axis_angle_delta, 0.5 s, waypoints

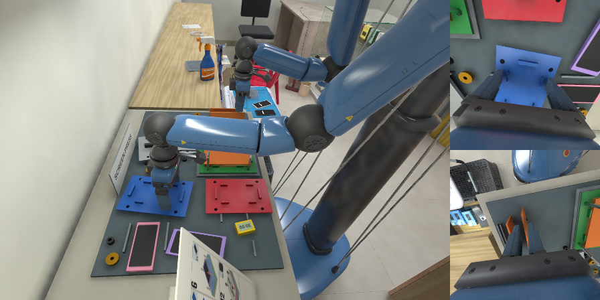R 337 -229 101, 0 0 -100, -1 100 0, 18. L 568 138 46, 0 0 -100, 15 99 0, 90. Base. Camera 470 555 593, -9 -73 -68, -100 6 6

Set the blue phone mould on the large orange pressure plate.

right position: 0.0 0.0 0.0
left position: 0.0 0.0 -1.0; rotation: -0.24 -0.97 0.07 0.1; gripper: 6.6
base: 0.0 -0.1 0.0
